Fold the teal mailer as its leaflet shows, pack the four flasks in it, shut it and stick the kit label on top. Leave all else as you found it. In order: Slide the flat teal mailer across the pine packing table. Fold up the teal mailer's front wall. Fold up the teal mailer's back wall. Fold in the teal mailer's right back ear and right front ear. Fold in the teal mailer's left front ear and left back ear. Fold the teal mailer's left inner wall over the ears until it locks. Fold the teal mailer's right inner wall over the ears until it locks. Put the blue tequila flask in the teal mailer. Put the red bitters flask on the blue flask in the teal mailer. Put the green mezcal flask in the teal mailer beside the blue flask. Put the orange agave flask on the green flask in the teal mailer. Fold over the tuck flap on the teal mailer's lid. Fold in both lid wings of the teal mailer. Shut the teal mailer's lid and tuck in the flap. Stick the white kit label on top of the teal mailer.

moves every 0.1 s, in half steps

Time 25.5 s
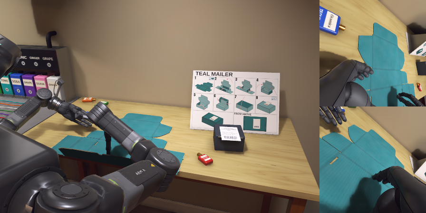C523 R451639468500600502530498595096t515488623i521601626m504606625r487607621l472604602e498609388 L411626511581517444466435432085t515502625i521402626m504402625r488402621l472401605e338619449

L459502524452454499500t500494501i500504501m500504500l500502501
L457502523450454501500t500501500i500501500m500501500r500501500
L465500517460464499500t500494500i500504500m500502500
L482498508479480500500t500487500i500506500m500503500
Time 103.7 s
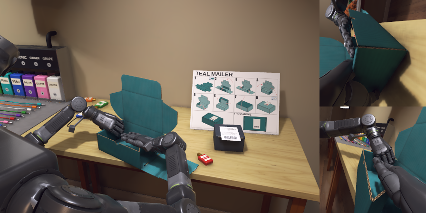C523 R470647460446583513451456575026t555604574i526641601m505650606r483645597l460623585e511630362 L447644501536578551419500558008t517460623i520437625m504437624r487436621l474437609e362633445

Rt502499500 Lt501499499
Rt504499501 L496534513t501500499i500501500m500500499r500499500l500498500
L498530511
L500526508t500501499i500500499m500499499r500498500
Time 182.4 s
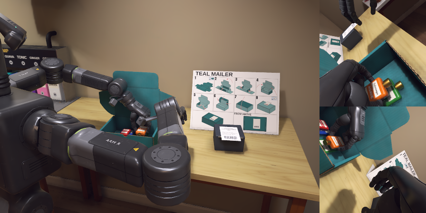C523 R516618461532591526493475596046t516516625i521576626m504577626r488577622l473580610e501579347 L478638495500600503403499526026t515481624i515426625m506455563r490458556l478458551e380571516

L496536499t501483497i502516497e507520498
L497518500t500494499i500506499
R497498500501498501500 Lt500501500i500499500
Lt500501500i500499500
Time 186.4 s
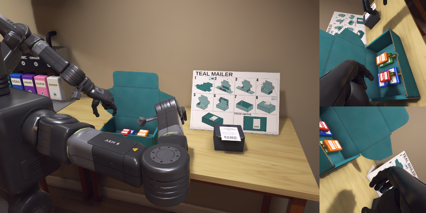C523 R516618460532591527493474596046t516516625i521576626m504577626r488577622l473580610e501579347 L440614491495596527401499486035t515488624i515419625m506457574r490460566l478461559e355534513

L445492515517472502500
hold
L496500502501498501500
hold
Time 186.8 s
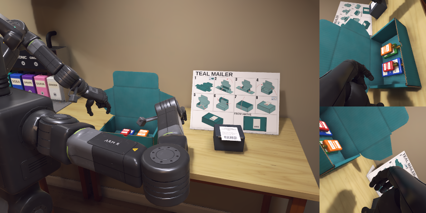C523 R516618460532591527493474596046t516516625i521576626m504577626r488577622l473580610e501579347 L433613493491594533403500474035t515488624i515419625m506457574r490460566l478461559e354531510

hold
B499498501
B494491505
R499498499 L501498499 B488482511
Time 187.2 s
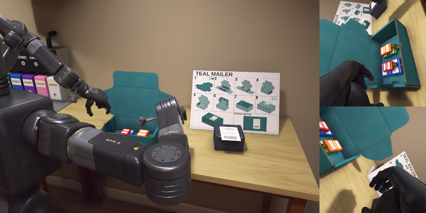C523 R516618460532591527492474596046t516516625i521576626m504577626r488577622l473580610e502579346 L433613493491594533404500473035t515488624i515419625m506457574r490460566l478461559e354531509

B482472516
B478463520
B474456524
B470451528
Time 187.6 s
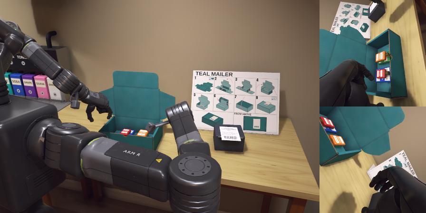C523 R523618450530591530485474595046t516516625i521576626m504577626r488577622l473580610e515579337 L438613477489594532406500467035t515488624i515419625m506457574r490460566l478461559e357531491

B468447531
B467445532
B467445531
B467445531
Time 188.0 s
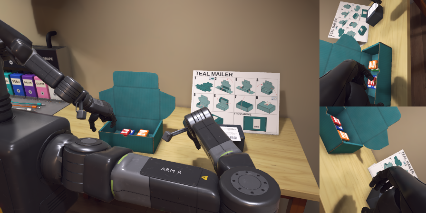C523 R532618439526591532476474593046t516516625i521576626m504577626r488577622l473580610e535579326 L445613457486594531409500458035t515488624i515419625m506457574r490460566l478461559e363531464

B470449529
B472455526
B476461522
B481469517
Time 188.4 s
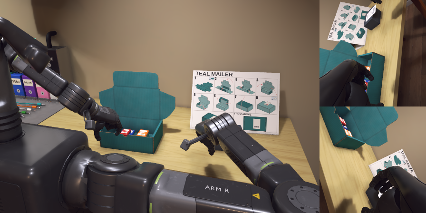C523 R541618430524591534469473591046t516516625i521576626m504577626r488577622l473580610e553579318 L452613442483594530413500451035t515488624i515419625m506457574r490460566l478461559e370531441

B486477513
B491486508
hold
hold
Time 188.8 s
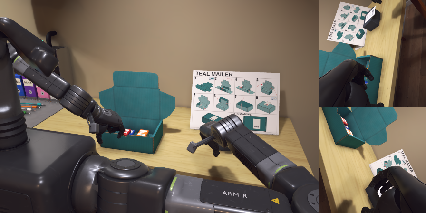C523 R543618428523591535467474591046t516516625i521576626m504577626r488577622l473580610e560579315 L454613438483594530414500449035t515488624i515419625m506457574r490460566l478461559e373531434

hold
hold
hold
hold
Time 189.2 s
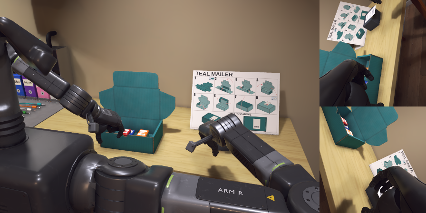C523 R543618429523591535467474591046t516516625i521576626m504577626r488577622l473580610e559579315 L454613439483594530414500450035t515488624i515419625m506457574r490460566l478461559e373531434

hold
hold
hold
hold
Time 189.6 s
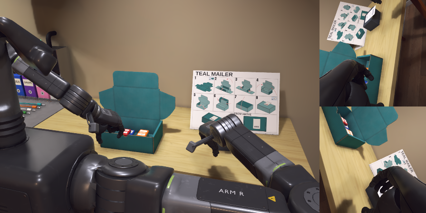C523 R543618429523591535467474591046t516516625i521576626m504577626r488577622l473580610e559579315 L454613439483594530414500449035t515488624i515419625m506457574r490460566l478461559e373531434

hold
Lt500501501i500498501m500500502
Lt500507501i501491501m499499515r500501506l501501503
Lt500516501i504486501m498481539r499498529l502504516
Lt501521499i505480499m498450547r497471552l499486542
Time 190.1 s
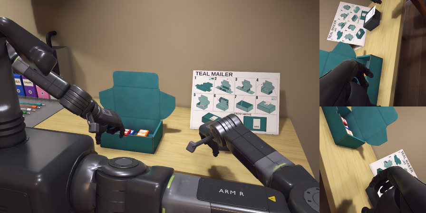C523 R543618429523591535467474591046t516516625i521576626m504577626r488577622l473580610e559579315 L454613439483594530414500449055t514499626i517408627m505450603r490462584l480464570e373531434

Lt501517498i504484498m499441534r497439548l493451545
Li503490498m500462514r499441526l492437526
Lt500504499m500480500r500460504l493451502
Lm500492499r500483498l499478494
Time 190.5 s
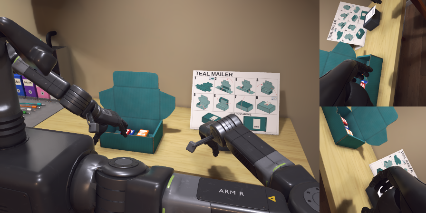C523 R543618429523591535467474591046t516516625i521576626m504577626r488577622l473580610e559579315 L454613439483594530414500449096t515512623i521395625m504398626r488398622l471403606e373531434

Ll501492497
Ll501496498
Ll500497498e498520514
Le490550534
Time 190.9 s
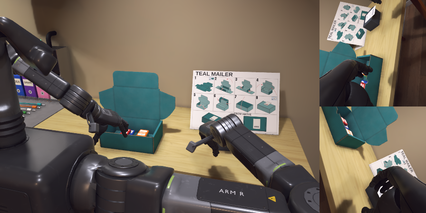C523 R543618429523591535467474591046t516516625i521576626m504577626r488577622l473580610e559579315 L454613438483594530414500449096t515512623i521395625m504394626r487393622l472398603e373533435

Le488574546
L497500500e491584546
Le495588541
Le496590537
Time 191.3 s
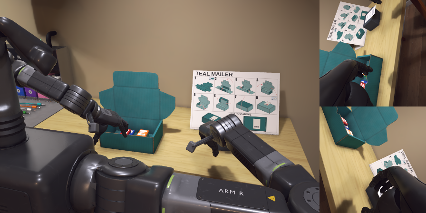C523 R543618429523591535467474591046t516516625i521576626m504577626r488577622l473580610e559579315 L454613439483594530414500449096t515512623i521395625m504394626r487393622l473398604e370549444

Le503586530
Le508588524
Le509590519
L499502499e512596516
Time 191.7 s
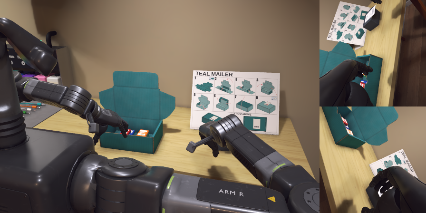C523 R543618429523591535467474591046t516516625i521576626m504577626r488577622l473580610e559579315 L454613439483594530414500449096t515512623i521395625m504394626r487393622l473398604e371568449

Le519590509
Le520590505
Le527588497
Le525582493
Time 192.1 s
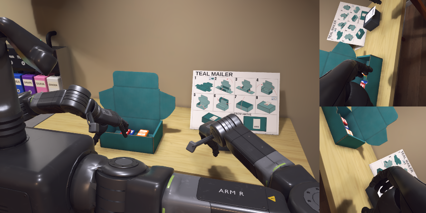C523 R543618429523591535467474591046t516516625i521576626m504577626r488577622l473580610e559579315 L454613439483594530414500449096t515512623i521395625m504394626r487393622l473398604e375586450

hold
hold
hold
R469474534502506504500t499502500i500499500m500499500r500499500l500499500 L479482543491490486500t500494502i500504501m500504500r500504500l499501501e449488502
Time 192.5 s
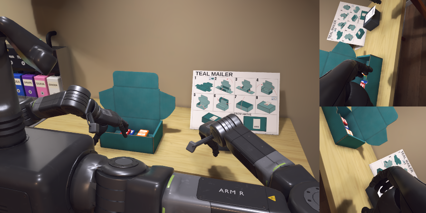C523 R543618429523591534468474591046t515516625i521576626m504577626r488577622l473580610e559579315 L454613439483594529414501449096t515512623i521396625m504394626r487393622l473398604e376592449

R438450571500510508500i500498500m500498500r500498500 L461468587483478474500t500492502i500505501m500507500r500508500l500503502e404492499
R421436593502512510500t500505499i500497499m500498499l500498500 L447462614477470466500t500492501i500504500m500511500r500511500l500505502e392506491
R422434591502514510500t500502500i500498500m500497500r500498500l500500499 L447466614479470464500t500492500i500502499m500506500r500506500l500506503e409516484
R426438587502514510500t500504500i500498500m500499500l500498500 L451464610480472465500t499490500i500504499m500508500r500508500l500505502
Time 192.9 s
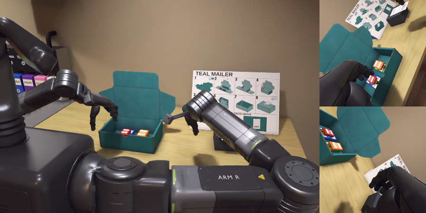C523 R527605448519592533478471593039t515520624i521574625m504575625r488575622l473578609e563583339 L445606461502599513428510432082t515502625i521406628m504404625r487404622l473406607e357593448

R427436585503514508500t500501500m500498500r500498500l500499500 L454462604480472465500t499489500i500503498m500506500r500507500l500505502
R429438584503514508500t500503500i500498500l500497500 L452460603479472467500t500489500i500490497m500511500r500511500
R426436584503514511500t500501500m500498500r500498500e461482632 L448462604479470467500t500498500i500493499m500501500r500502500l500501500
R423436584503514511500t500504500i500498500l500498500e450474625 L447460603482472467500t501492500i500502501m500503500r500501500l500501500
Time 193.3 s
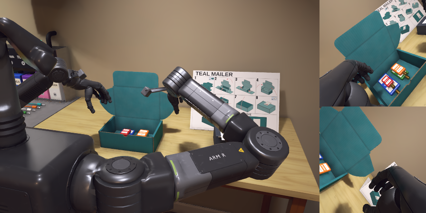C523 R512593466516593533490468594035t515522624i521572625m504573625r488573622l473575609e557582367 L436598483524597500446513417071t515492625i521400626m504412626r487412622l473410609e346595445

R423436584503514508500t500501500m500498500r500498500l500498500e442468617 L449462603482472467500t500498500i500508500m500504500r500504500l500505500
R422434586503514508500t500503500i500498500m500499500e433462609 L451464604480470465500t500493500i500510500m500511500r500511500l499509500
R425434585503514508500t499500500i500499500m500498500r500498500l500498500 L454472607479468464500t500491500i500507499m500512500r500512500l499507499
R426438584503512511500t499500500 L458486608479468464500t500491500i500509500m500512500r500512500
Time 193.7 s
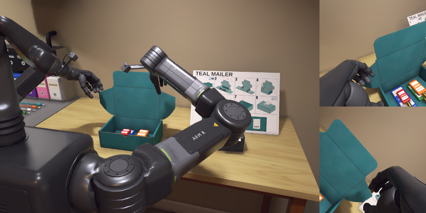C523 R497580484513594532502467594031t515524624i521570625m504571625r488571622l473573609e544575390 L427591505548587493468510406051t515483625i521412626m504423626r487423622l473421610e344595444

R425438585503512511500t500499500 L465502612477468463500t500491500i500510500m500506500r500505500l500506499
R427442588505514510500 L478526607479468464500t500497500i500511500m500505500r500505500l500504500
R429446592503514508500 L489544595480470465500t500497500i500511500l500505500
R432456595503514508500 L497534557488480478500t500498499i500501499l500503500
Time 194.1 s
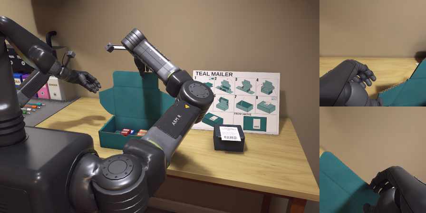C523 R481569503509594532513467593031t515524624i521570625m504570625r488570622l473573609e523566407 L423597526570572493490500401035t515477625i521426626m504429626r487429622l473426609e349598445

R438468592505512510500t500503500i500497500m500497500r500497500l500498500 L499512518t500490498i500502499m500504499
R460504558505508507500i500498500m500499500l500496500 Lt500500499i500502500m500501500
R488542522t501508498i500495499m500498499r500494500l500494500e485518511 L503496494t500495499i500506500m500502499
R507564501t500503500i500496500m500496500l500496500 Lt501492498i500508499m500502499
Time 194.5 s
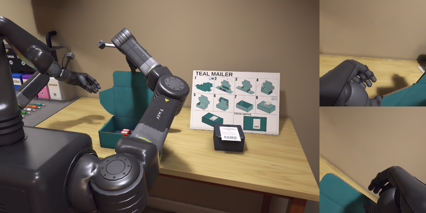C523 R474572514507594533519466592023t516529624i521566625m504568625r488566622l473568609e507564414 L423598527571570494492500400027t515472623i521429625m504432625r487429622l473428609e350599445

R508564497t500503500i500495500r500495500l500495500 Lt500503501i500503500m500499500
R503540497m500496500r500495500l500495500
Rt500503500i500495500m500495500r500495500l500495500
Rt500503500i500495500m500495500r500495500l500495500
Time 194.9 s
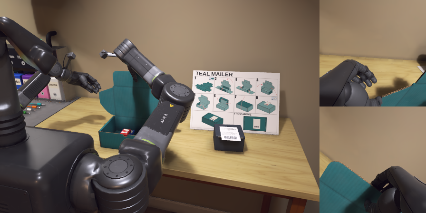C523 R474579514507594534519466592016t515531624i521561625m504562625r488560622l473562609e511569414 L423598527571571494492500400030t515476624i521430625m504430625r487429622l473428609e350599445

Rt500503500i500495500m500496500r500496500l500495500
Rt500503500i500496500m500495500
Rt499503500
Rt499504500
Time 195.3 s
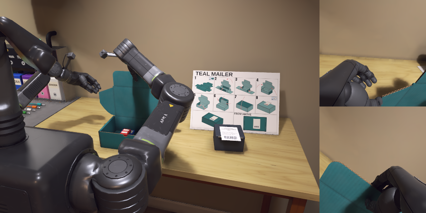C523 R474579514507594534519466592008t515534624i521557625m504557625r488557622l473558609e511569414 L423598527571571494492500400031t515476624i521430625m504430625r487429622l473428609e350599445

Rt500502500m499500500
Rt501505499i500496499m500498500
Rt501510497i500493498m500496499
Rt501514495i499492497m500495498
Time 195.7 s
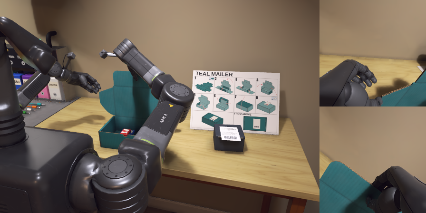C523 R474579514507594534519466592001t515538623i521554625m504554625r488557622l473558609e511569414 L423598527571571494492500400031t515476624i521430625m504430625r487429622l473428609e350599445

Rt501508497i499495498m500498499r500493500l500494500
Rt500506498l500493500
R501498496504500498500t500505499i500495499l500497500
R501502487521500495500r500498499l501498499
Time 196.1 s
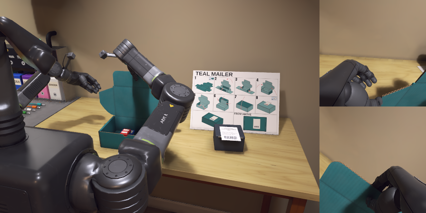C523 R474579513508593536518463591001t515537624i521553625m504554624r488552623l472555610e511569414 L423598527571571494492500400031t515476624i521430625m504430625r487429622l473428609e350599445

R499506477539500493500t501506498i500497499r500498499l501498499
R497510470549500491500t501505498i500498499l501498499
R497512470553502489500t500503499i500499499r500499499
R497516473555502490500t500502500i500499500m500501501e537554480
